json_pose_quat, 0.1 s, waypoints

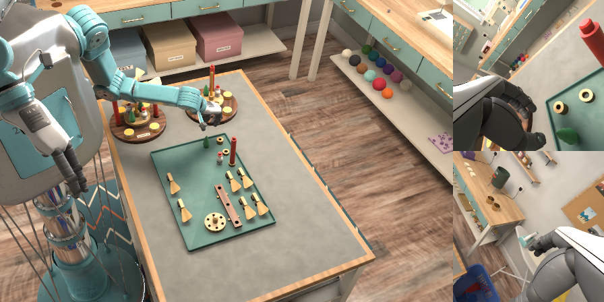R 440 -115 615, 0 0 -100, 100 -8 0, 96, tips 15 -12 123, 21 106 124, 4 106 125. L 200 554 104, -17 3 -99, -14 -99 0, 34, tips 15 -22 124, 24 -72 126, 7 -71 125. Base. Camera 966 -324 1208, -42 54 -73, 76 65 4
{"right": {"position": [0.440, -0.115, 0.615], "rotation": [0.001, 0.736, 0.677, 0.000], "gripper": 0.096, "thumb": [0.015, -0.012, 0.123], "index": [0.021, 0.106, 0.124], "middle": [0.004, 0.106, 0.125]}, "left": {"position": [0.200, 0.554, 0.104], "rotation": [0.008, -0.994, 0.069, 0.086], "gripper": 0.034, "thumb": [0.015, -0.022, 0.124], "index": [0.024, -0.072, 0.126], "middle": [0.007, -0.071, 0.125]}, "base": [0.000, 0.000, 0.000]}

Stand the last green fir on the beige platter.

{"right": {"position": [0.440, -0.115, 0.614], "rotation": [-0.002, 0.733, 0.681, -0.001]}, "left": {"position": [0.206, 0.535, 0.095], "rotation": [0.006, -0.994, 0.072, 0.084], "thumb": [0.015, -0.023, 0.124], "index": [0.024, -0.071, 0.126], "middle": [0.007, -0.070, 0.125]}}
